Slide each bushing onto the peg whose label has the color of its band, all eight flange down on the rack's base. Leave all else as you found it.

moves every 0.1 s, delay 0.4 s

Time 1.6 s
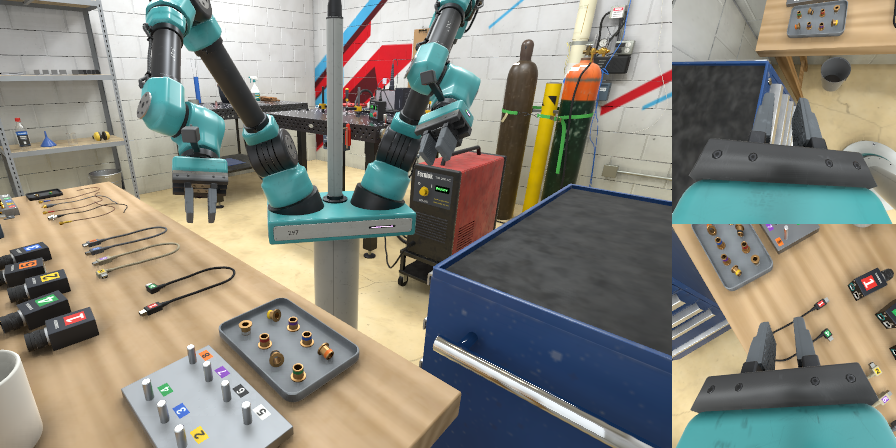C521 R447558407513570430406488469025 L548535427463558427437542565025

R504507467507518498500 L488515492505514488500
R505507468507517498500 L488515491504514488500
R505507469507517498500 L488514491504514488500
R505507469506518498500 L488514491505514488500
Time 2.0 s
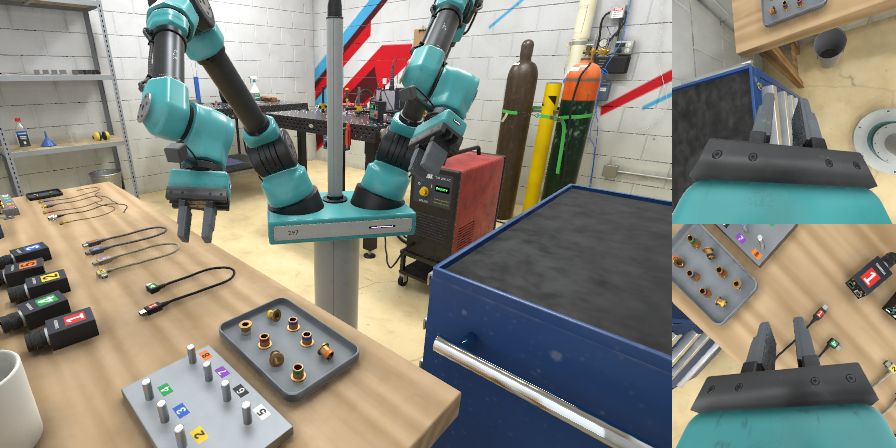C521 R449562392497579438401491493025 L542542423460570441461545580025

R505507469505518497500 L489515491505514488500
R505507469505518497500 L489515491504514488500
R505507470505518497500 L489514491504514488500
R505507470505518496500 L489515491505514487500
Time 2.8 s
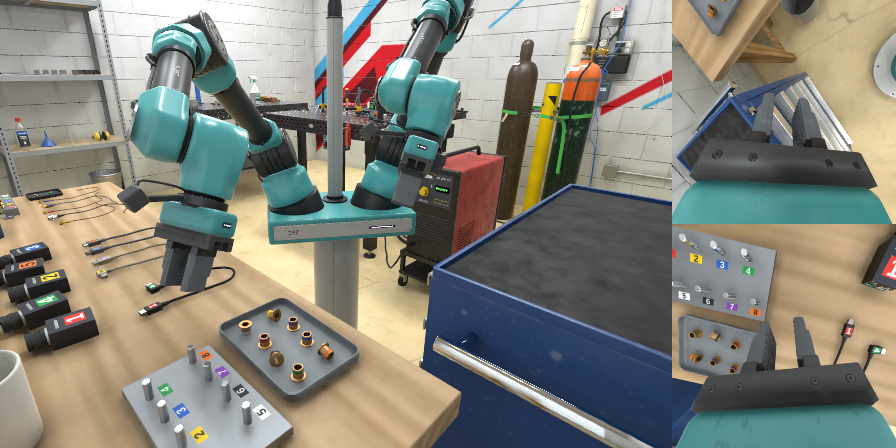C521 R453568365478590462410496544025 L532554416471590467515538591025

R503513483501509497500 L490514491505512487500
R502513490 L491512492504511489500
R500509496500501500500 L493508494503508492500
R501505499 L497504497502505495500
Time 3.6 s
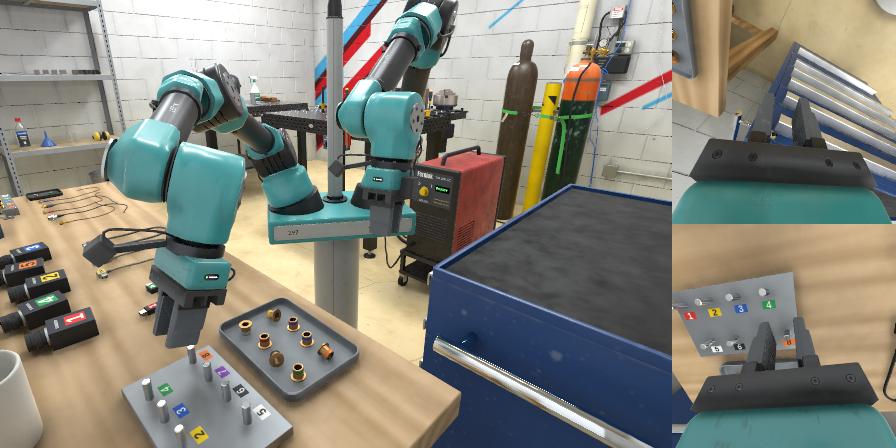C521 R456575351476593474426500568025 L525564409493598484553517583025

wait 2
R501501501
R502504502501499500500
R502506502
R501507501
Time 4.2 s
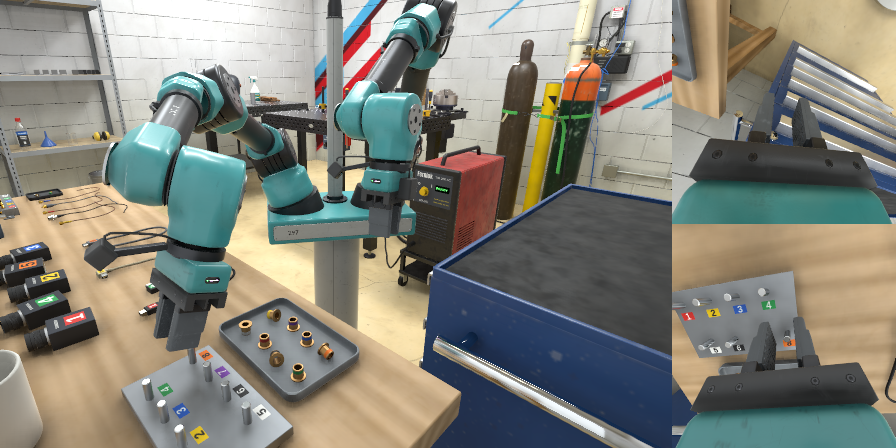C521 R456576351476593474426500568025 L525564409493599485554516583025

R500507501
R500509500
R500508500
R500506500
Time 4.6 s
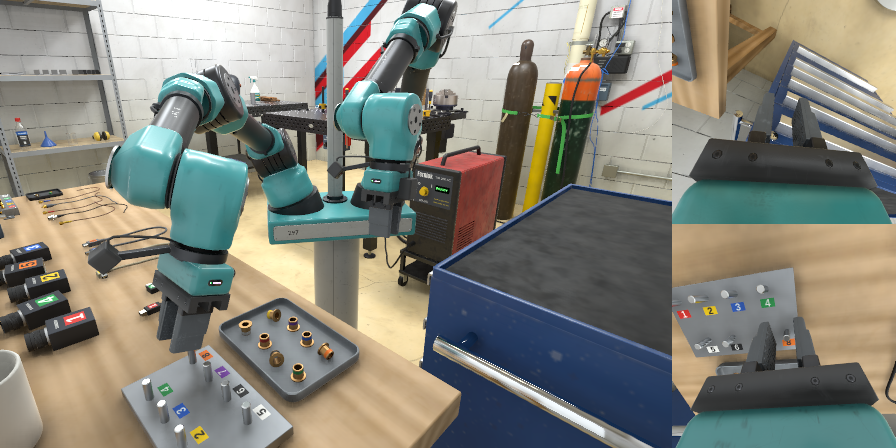C521 R457578352476594474426499567025 L525564409493599485554516583025

R500503500
hold
R500500500500500500475
hold
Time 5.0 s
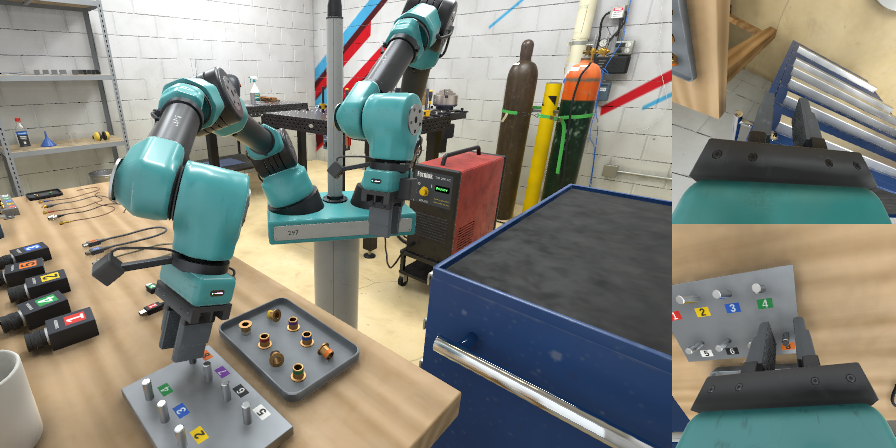C521 R457581352476594474426499567025 L525564409493599485554517583025

hold
hold
hold
hold
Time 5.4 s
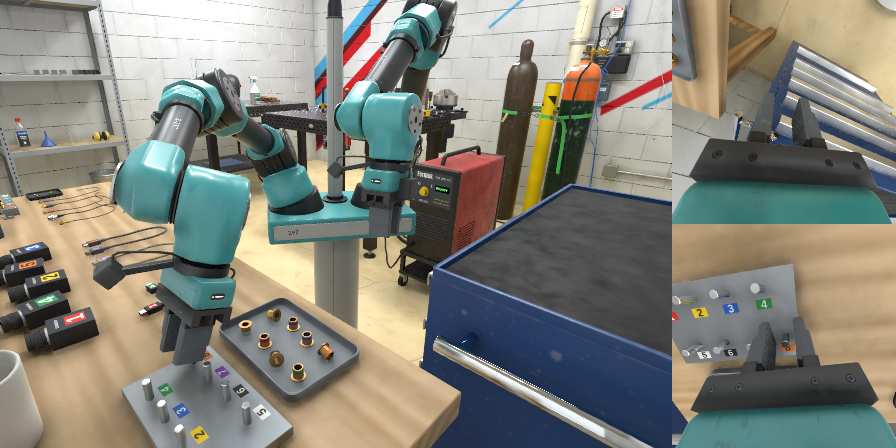C521 R457582352476594474426499567018 L525564409493599485554516583025

R497500500500498500500
R494500499500495500500
R489500498501493500500
R485500498500492500500
R482500499500490501500
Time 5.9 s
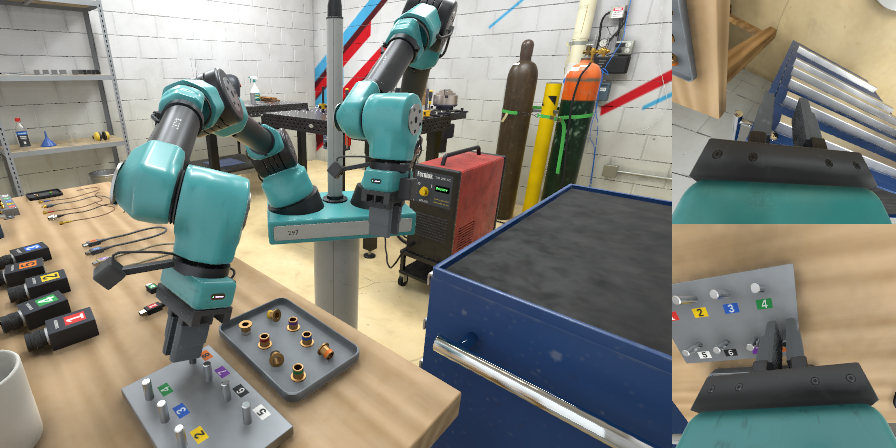C521 R457582352476594474426499567009 L525564409493599485554516583025

R479500501500489501500
R477500503500489501500
R474500506500489501500
R474500510500491500500
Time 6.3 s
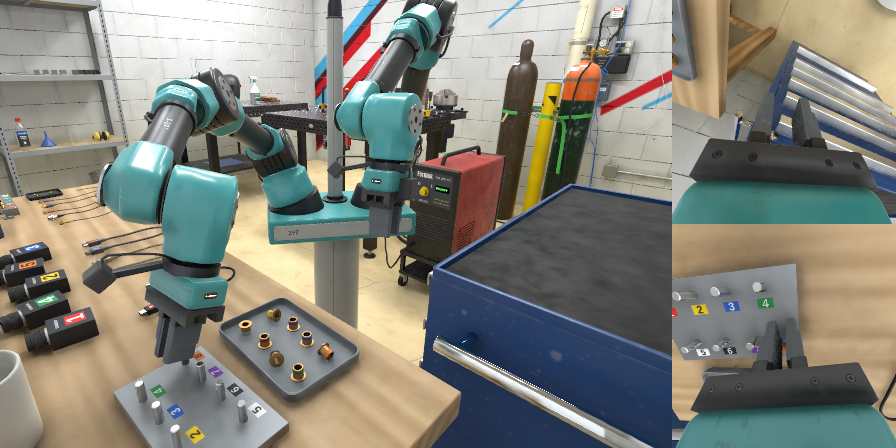C521 R453582351480594472419500558009 L525564409493599485554517583025

R475500512501493500500
R479500512501496501500
R485500510500498501516
R491500506
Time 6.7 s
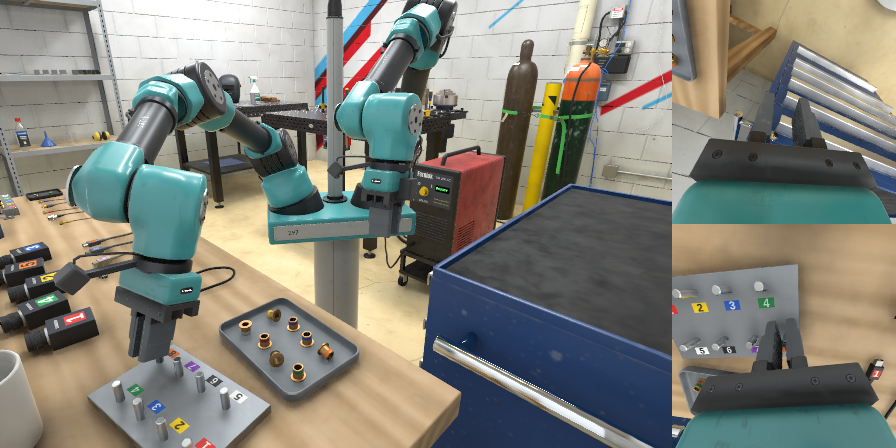C521 R444582352484594468410500544009 L525564409493599485554517583025

hold
hold
L500500500
hold
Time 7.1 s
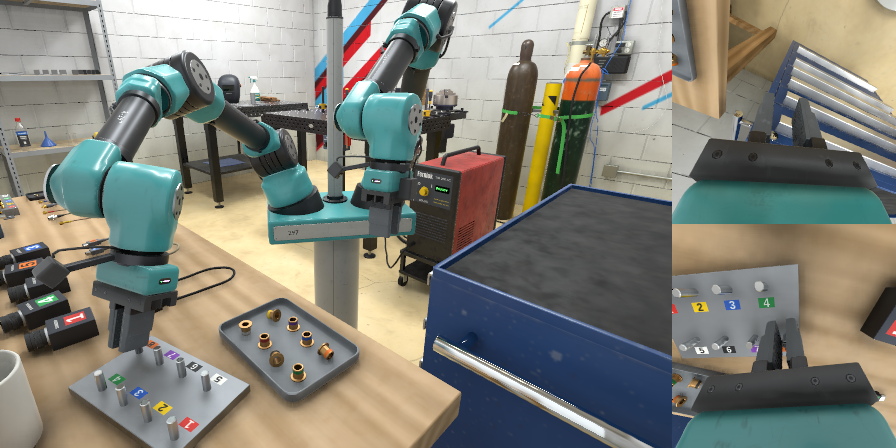C521 R437582356486593467408500539018 L525564409493599485554517583025

hold
hold
R503491501 L501500499499503499500
R508482501 L502500498498507498500
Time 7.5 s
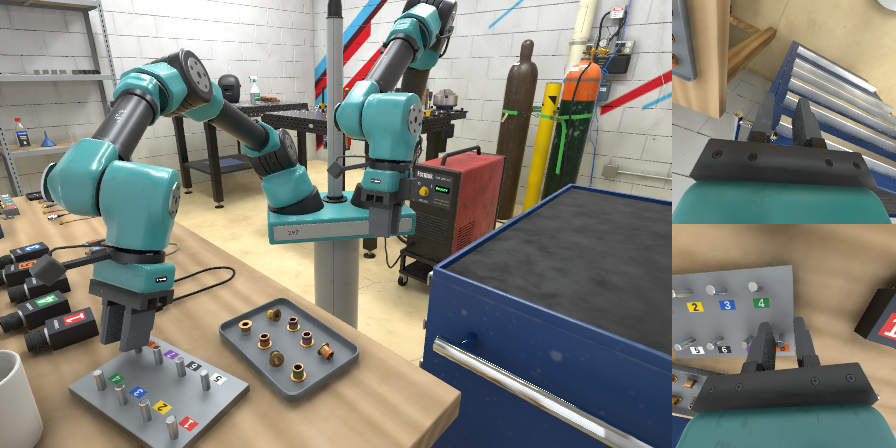C521 R436582357485594468408499539025 L525564409493599485554516583025

R523481502500499500500 L504499498498512497500
R539487503499499500500 L505499497498515497500
R548493505498499500500 L505499496497516496500
R550498505 L505499496497517496500
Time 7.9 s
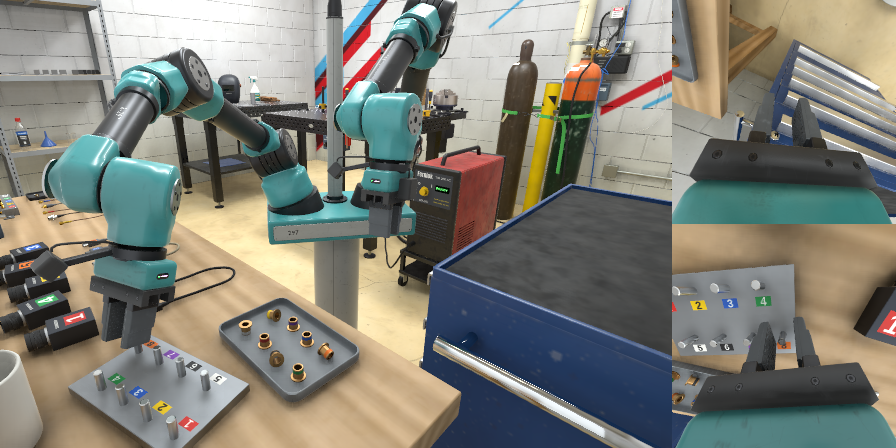C521 R438578357485593468408499539025 L525564409494598484558517580025

R551501505499499500500 L505499497497517496500
R553501504499498501500 L506498496497517496500
R552501505498498501500 L505498496497517496500
R552501505 L505499496497517496500
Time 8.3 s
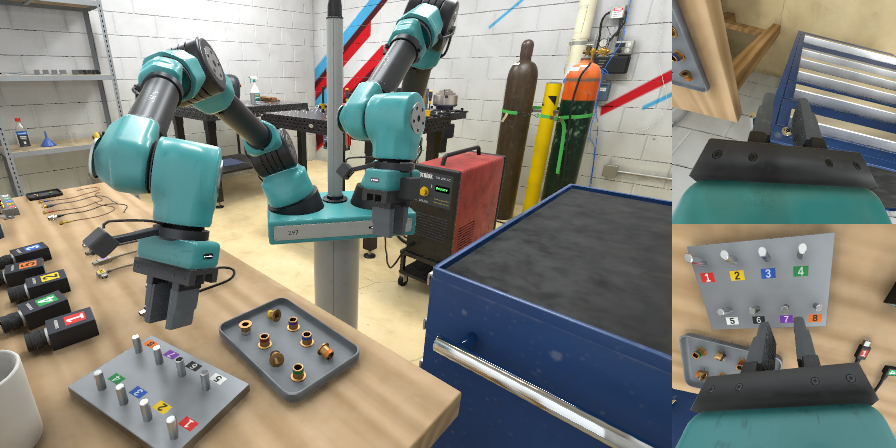C521 R456574359486593466407500538025 L527564407495598481576516563025

R550501505499499500500 L505499497497517495500
R547503504499499500500 L505499496497516496500
R536508503499499500500 L504498497498512497500
R522512502499499500500 L503499498499508498500
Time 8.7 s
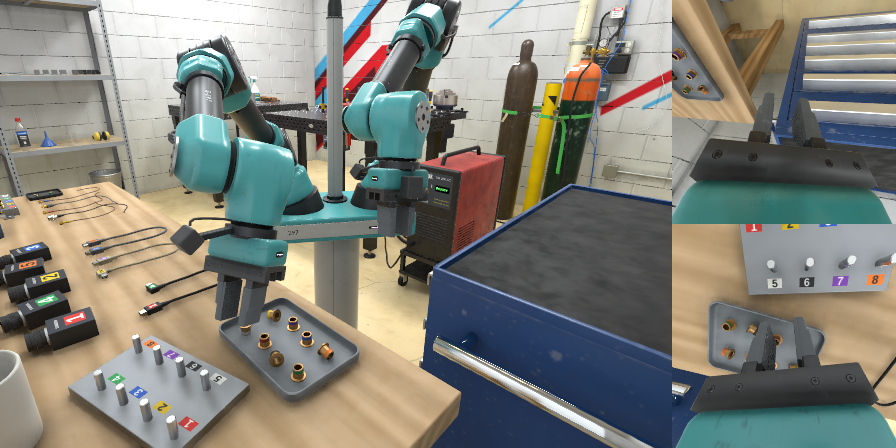C521 R479575361485592463407499536025 L530563406496597478590513541025

R509512501 L501500499499505499500
R504508500
R500505500
hold
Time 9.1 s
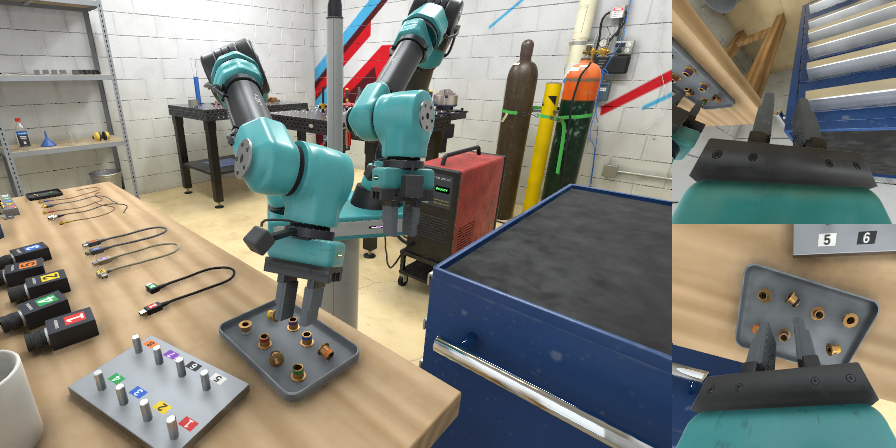C521 R494578363486591462406500535025 L531563405496597476597509523025

hold
R500501500
hold
hold
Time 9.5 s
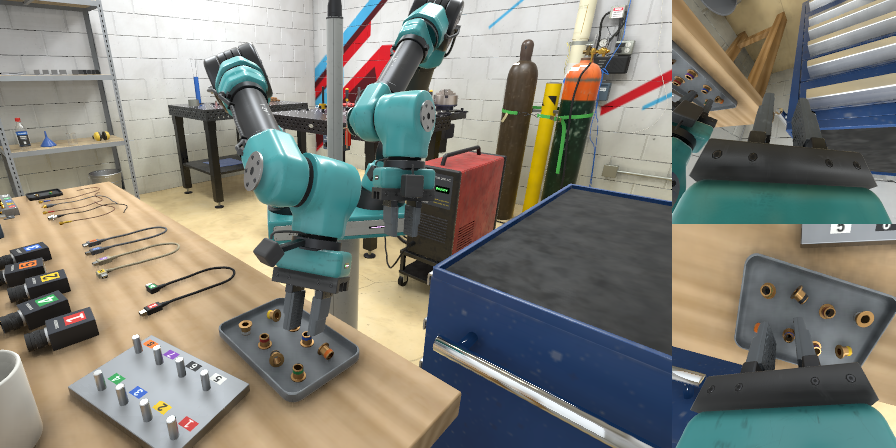C521 R495580363486591462406500534025 L532563404496597475597509521025

R499504501
R499508502501500500500
R499510501
R500509500
R500507500
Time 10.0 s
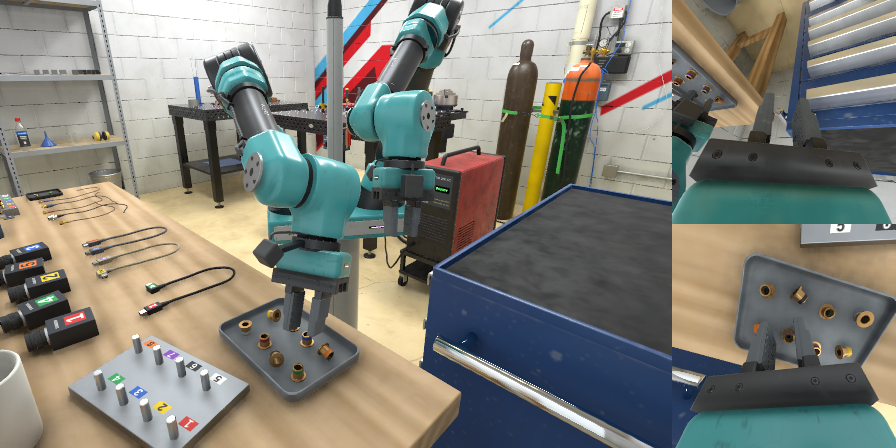C521 R495581363486591462406500534025 L532563404496597475597509521025

R500504500
hold
hold
R500500500500500500475
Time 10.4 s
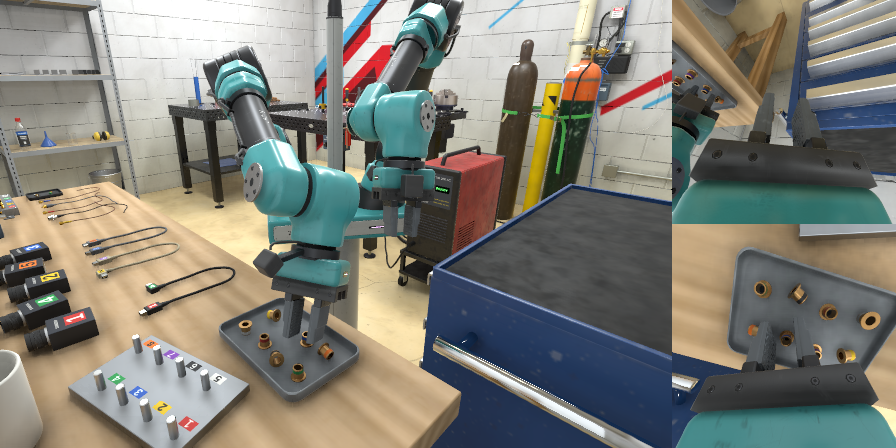C521 R495585363486592463406500534025 L532563404496597475597509521025

hold
hold
hold
hold
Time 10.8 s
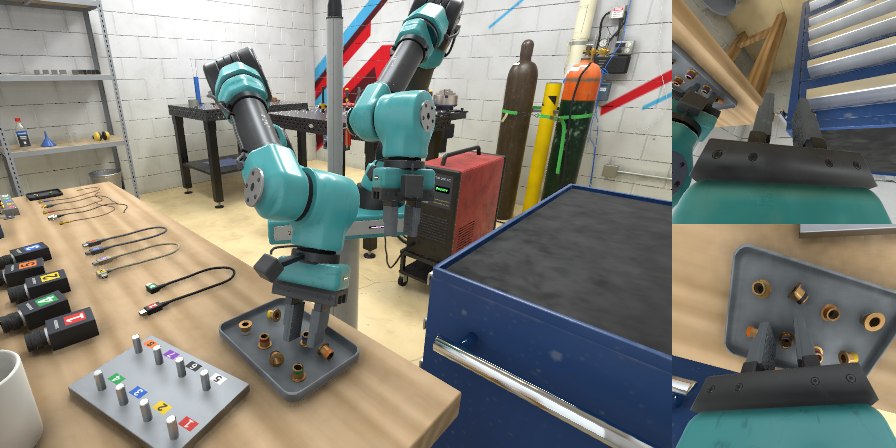C521 R495585363486592463406500534025 L532563404496597475597509521025

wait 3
R499490499 L500500499500503499500
R495479497 L501500497499507497500
R484474491500499500500 L502500496498512495500
R471477484500497500500 L502500495498515494500
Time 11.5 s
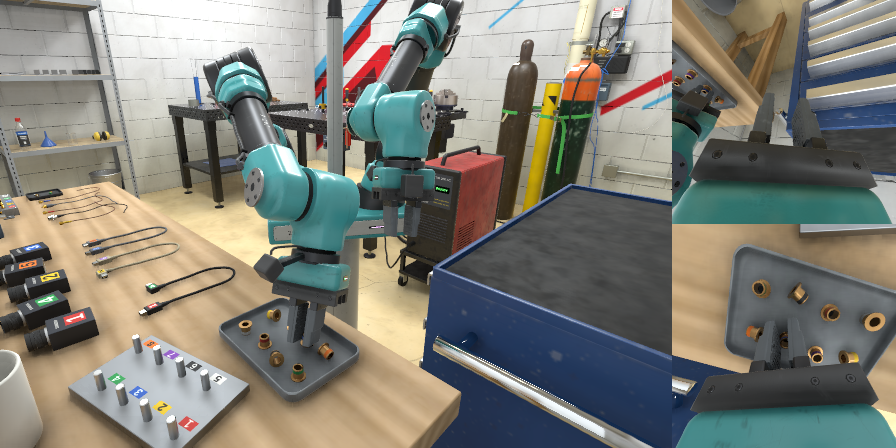C521 R495585363486592463406500534013 L532563404496597475597509521025

R461484478500497500500 L501500494498517494500
R457492475499497500500 L501499493498517494500
R455497475499497500500 L502499493497517493500
R454496475500497500500 L502500494497518493500
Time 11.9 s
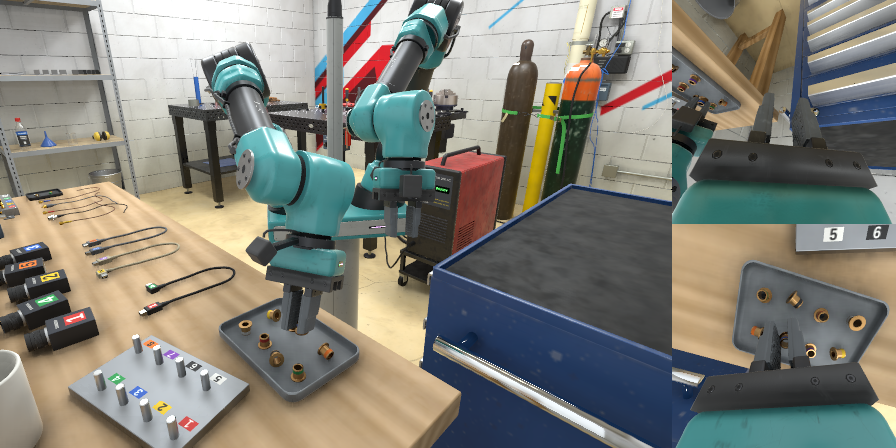C521 R490577361486592463406499533013 L532563403498596474600504508025

R455496474500496500500 L502501494498518493500
R454497474499496500500 L502500494498517494500
R455496475499497500500 L502499494498517494500
R458498476500498501500 L502500494497517493500
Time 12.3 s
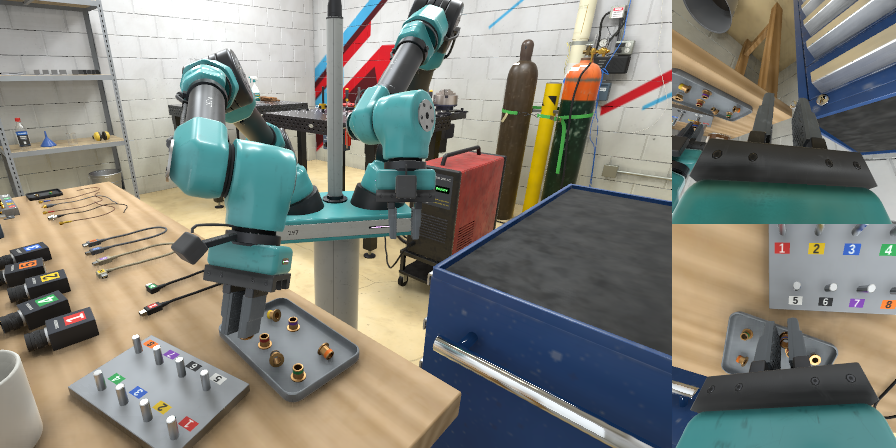C521 R474573351488591461404500529013 L533563401500596471599496486025

R469503482500498501500 L501500494497517493500
R480508488 L501500494498517494500
R490508494 L501500493498517494500
R496507498 L502500493498517493500
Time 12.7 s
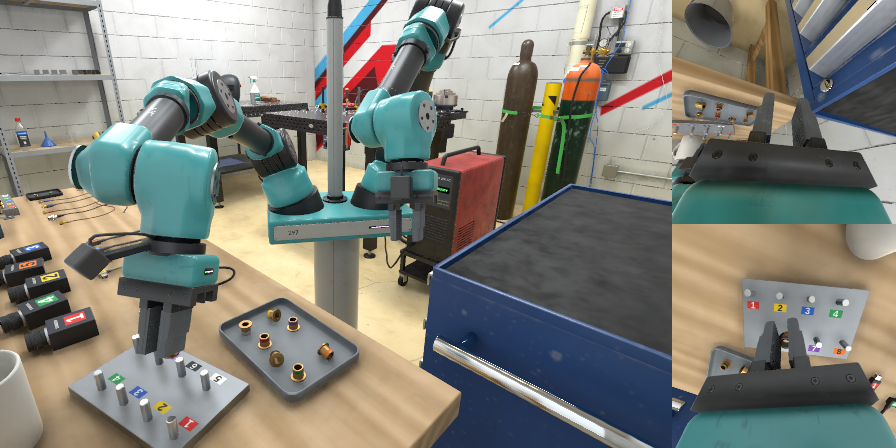C521 R452572338491592461403500523013 L534563398501594467589484458025

R500504500 L502500494497517493500
L502500494497516494500
R501501500 L501500496498513496500
L501500497499509497500
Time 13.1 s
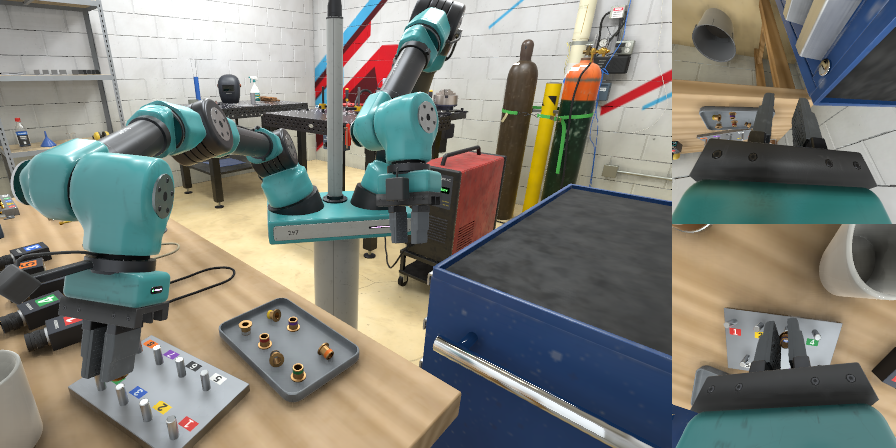C521 R444574334491591461402500522013 L534563395501593463573474437025

L500500499500505498500
hold
hold
hold
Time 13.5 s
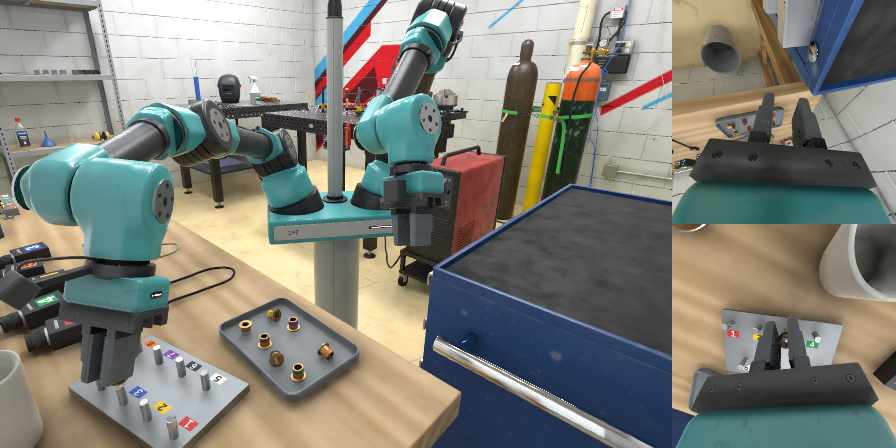C521 R444575334491591461402500522013 L535563393500592460556467424025

R500502500
R500505499
R500505499
R500504499
R500504500
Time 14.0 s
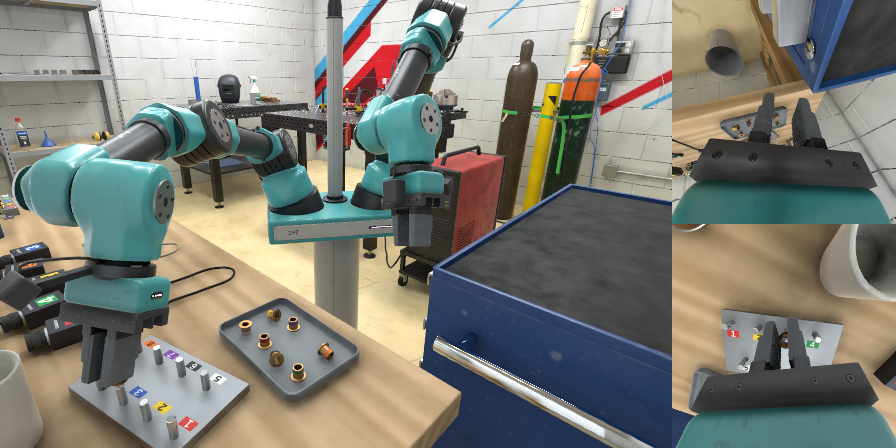C521 R445575334491591461402500522013 L535563393500592460553466423025

R500506500
R500508500
R500509500
R500509501
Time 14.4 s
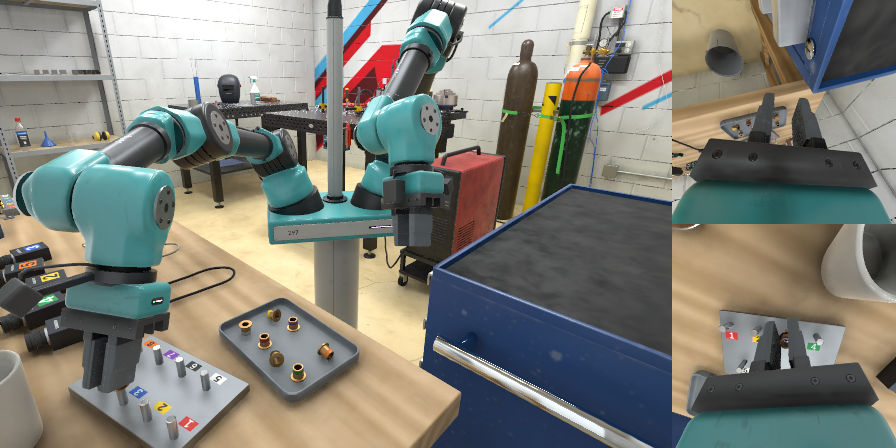C521 R445577334491591461402500522013 L535563393500592460553466423025

R500509501
R500508501
R500505500
R500502500
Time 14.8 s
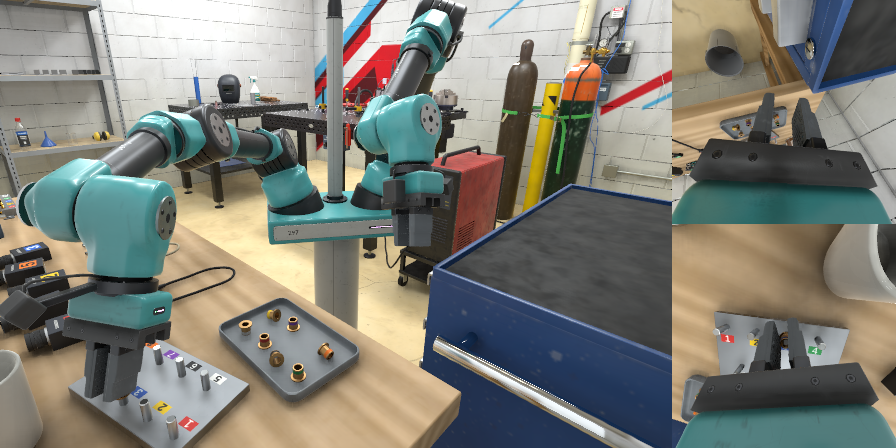C521 R445580334491591461402499522013 L535563393500592460553466423025

hold
hold
R500501500500500500512
hold
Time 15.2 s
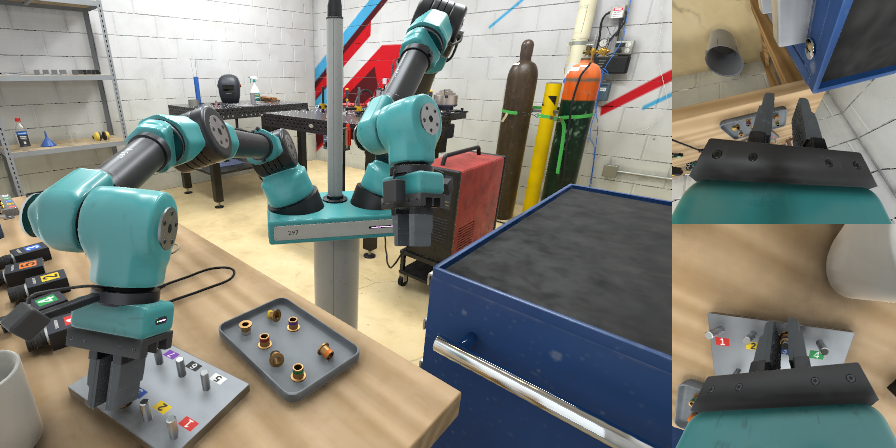C521 R445583334491591461402500522013 L535563393500592460553466423025

hold
hold
R500494500 L501500498500502499500
R500485500 L500500495500505497500
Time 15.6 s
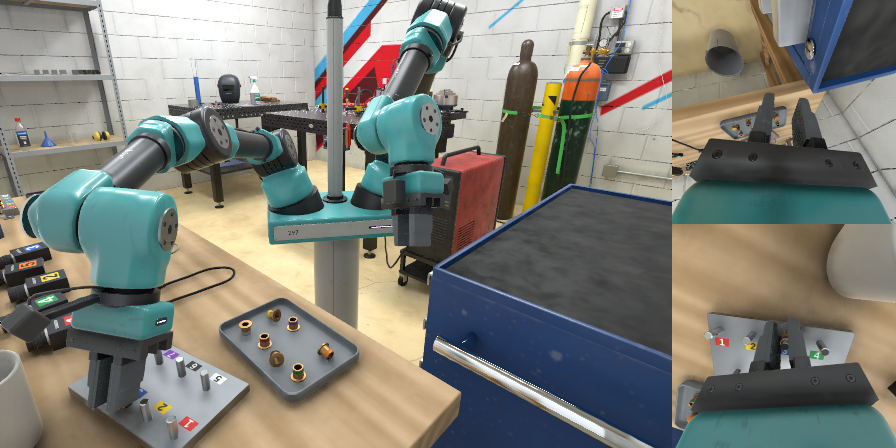C521 R445584334491591461402500522022 L535563393500592460553466423025

R507476502499498500500 L500500492500509495500
R518471505499496500500 L500499489499513493500
R531475508499494500500 L500499488499515491500
R542487510498493500500 L499500487500516490500
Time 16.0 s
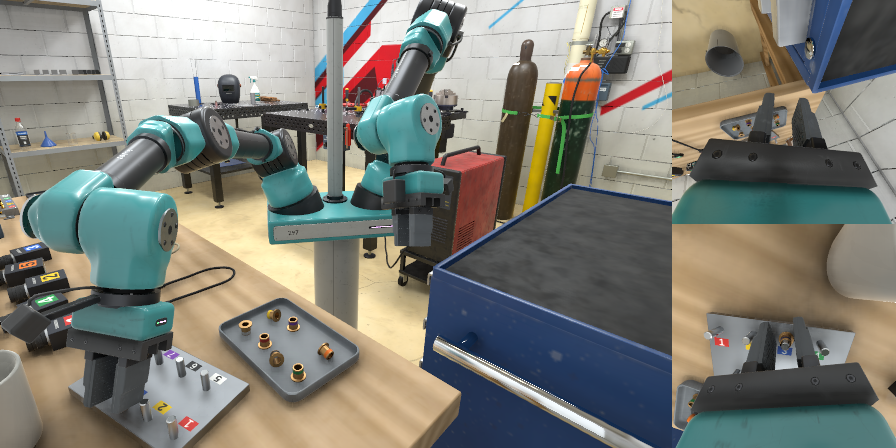C521 R445582334491591461402500522025 L535563392501592460551465421025

R548498511498493500500 L499500486500517490500
R549501512498493500500 L500499486500517491500
R550501512498493500500 L500500486500517491500
R550501513499493500500 L500499486499517490500
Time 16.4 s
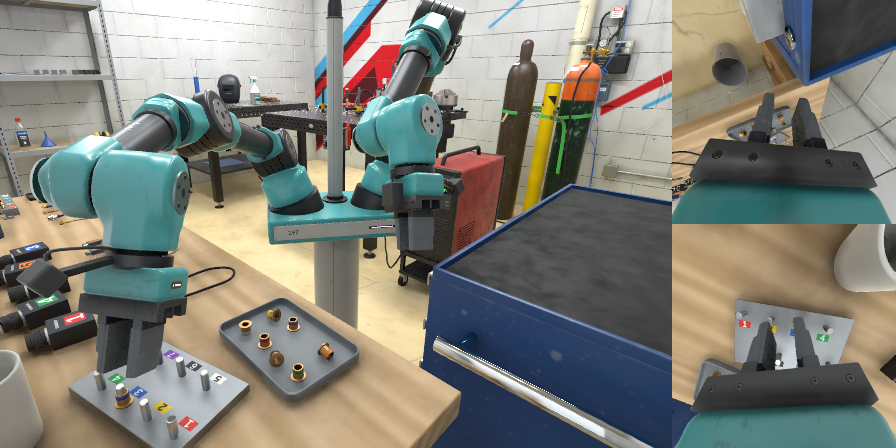C521 R454572336493591458401500516025 L535562387503591459531460414025

R549504513499493500500 L500500486499516490500
R546506512498494500500 L499499487500516491500
R538511509498495500500 L500499487500517491500
R522516505499496500500 L500500486500517490500
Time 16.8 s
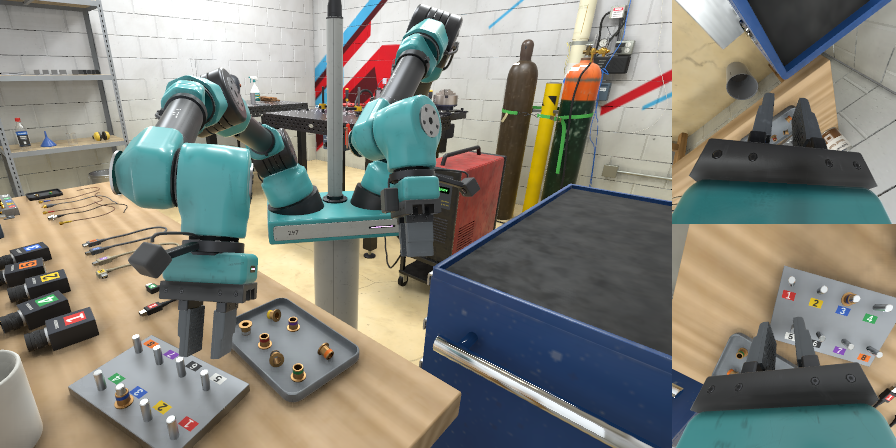C521 R475572342498589455400500505025 L535562381505591458502458409025

R509517502 L499500486500516490500
R503512501 L499499487499516491500
R500507501 L499499489499514492500
R499504500 L500500491500510494500
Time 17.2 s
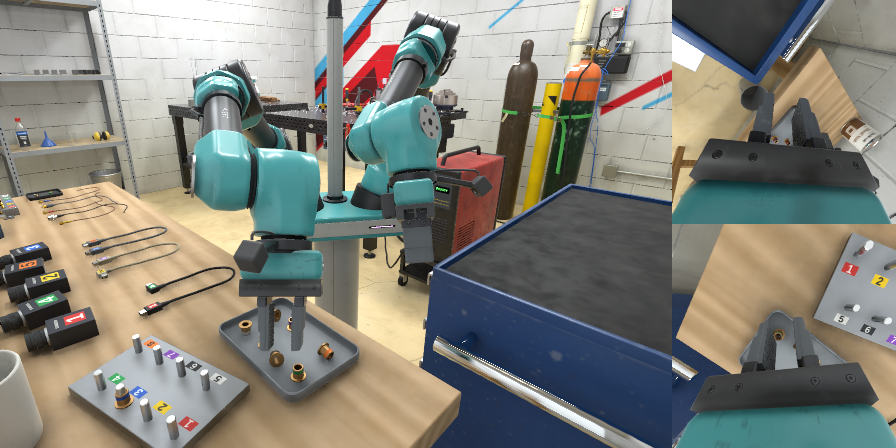C521 R493575346501588453400500497025 L535562376508590456473460413025

L500500494500506496500
hold
L500500500500501500500
hold
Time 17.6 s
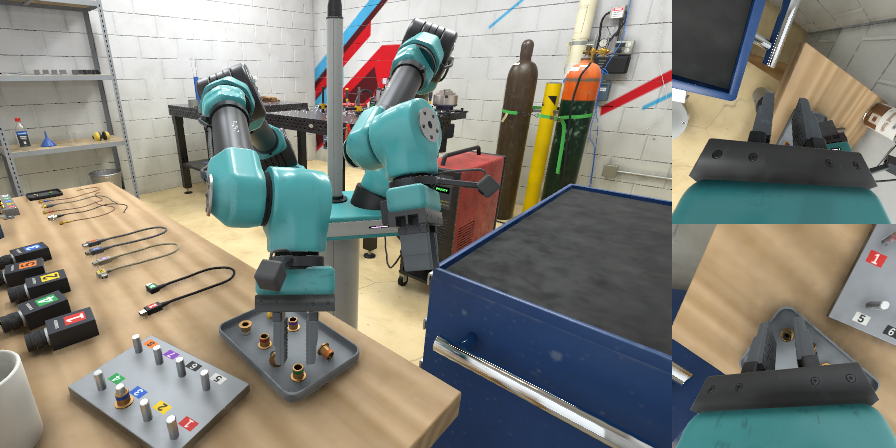C521 R494580347502588453400500496025 L534562370509588454450464421025

hold
R501503500501500500500
R501507499
R501509499
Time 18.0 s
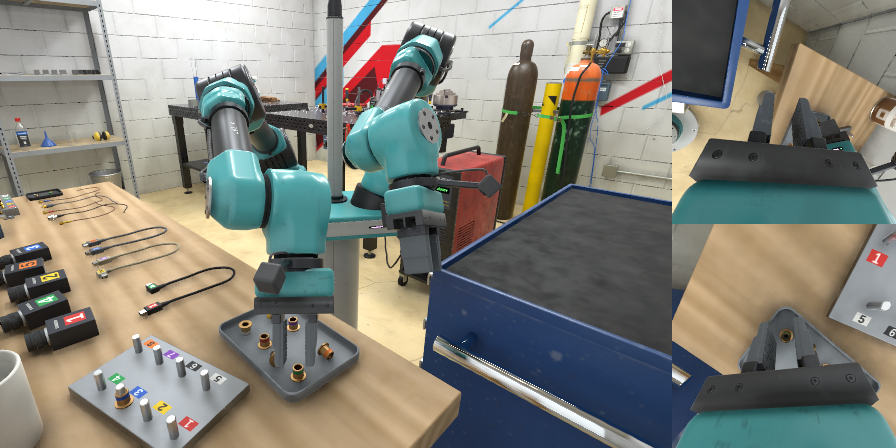C521 R494580347502588453400500496025 L534562369509588454446465424025

R500508500
R500507500
R500505500
hold
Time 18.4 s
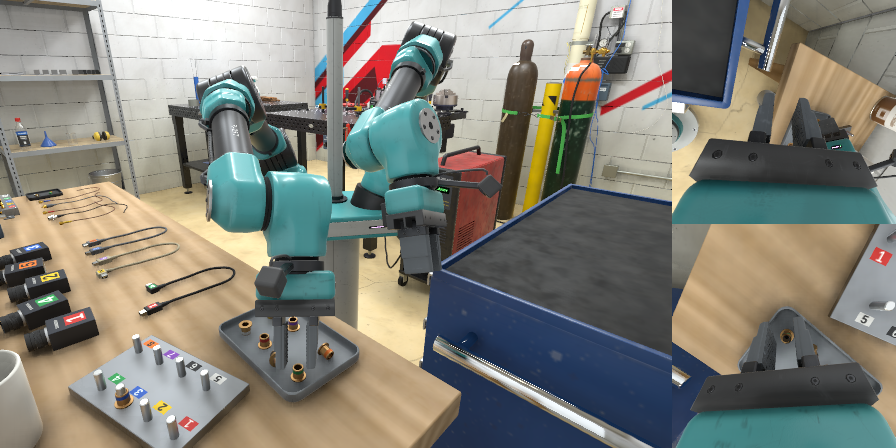C521 R494582346502589454400500496025 L534562369509588454446465423025

hold
R500500500500500500475
hold
hold
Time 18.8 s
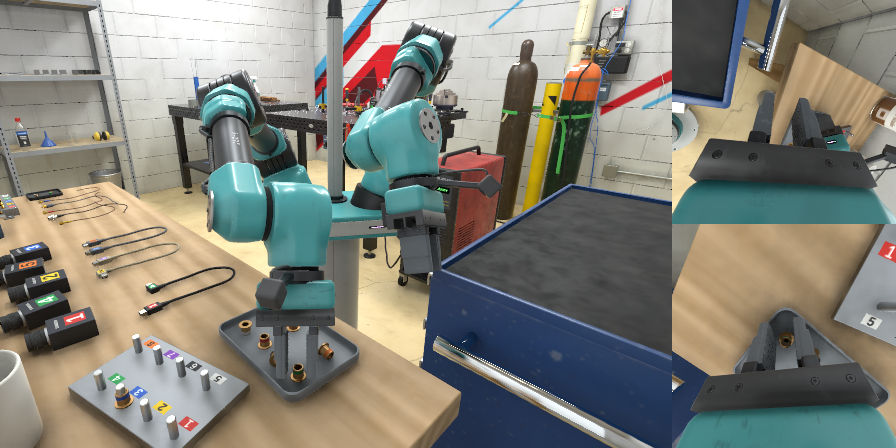C521 R494585347502589454400500496025 L534562369509588454446465423025

hold
hold
hold
R499490500 L492501497499503498500
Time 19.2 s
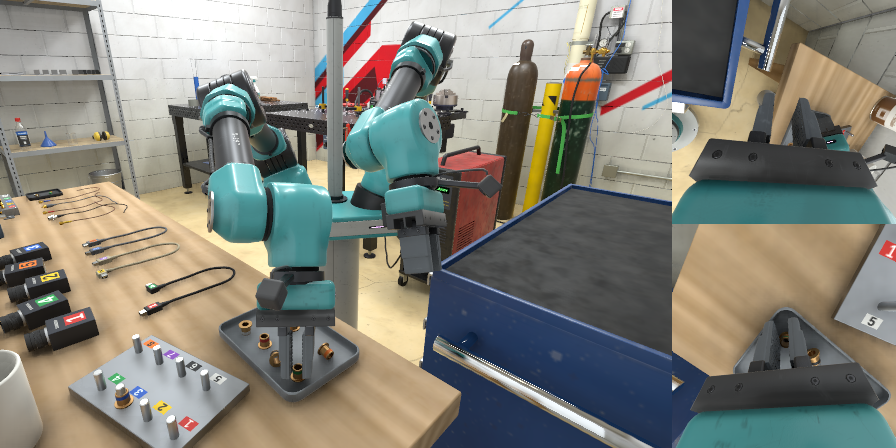C521 R494585347502589454400500496013 L534562369509588454446465423025

R495480499500501500500 L483503493499506497500
R481474497500503500500 L473505488498509495500
R465477496500505500500 L467505484497512493500
R454483495500507499500 L461506483497514492500
R449492495500507500500 L460507483497514491500
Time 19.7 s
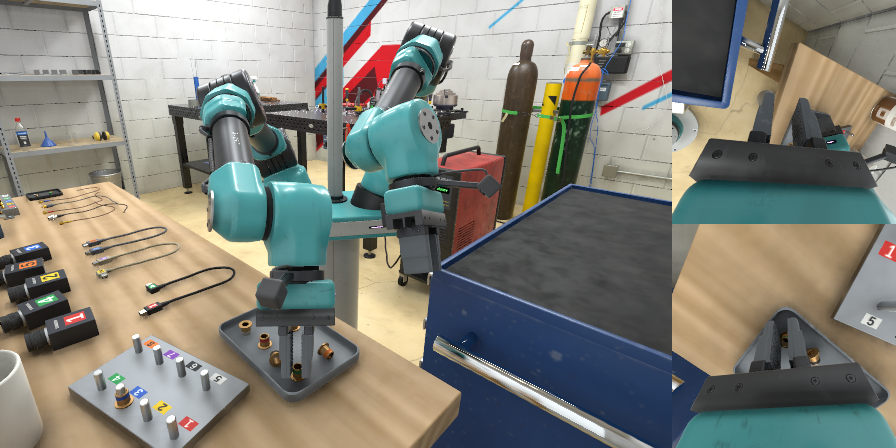C521 R494582346502588453400500496013 L532562368509588453443466425025

R447496494500507500500 L461507482497514491500
R446496494500507500500 L459507482497514492500
R446495494500507500500 L459507482497514492500
R448496494500506501500 L459507482497514492500
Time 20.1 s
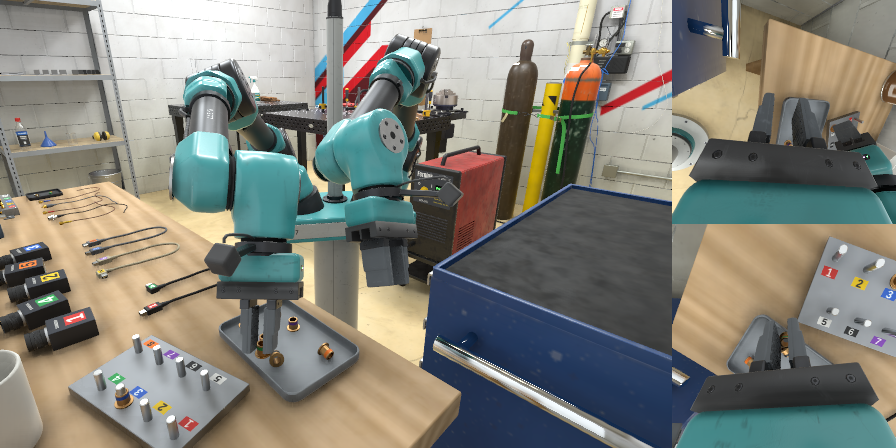C521 R478573345498589454400500504013 L517565362509585448427470438025

R448497494499506501500 L461508482497514492500
R450499495499506500500 L464509483497513492500
R462502496500505500500 L474512488498509495500
R476507497 L484514493498505497500
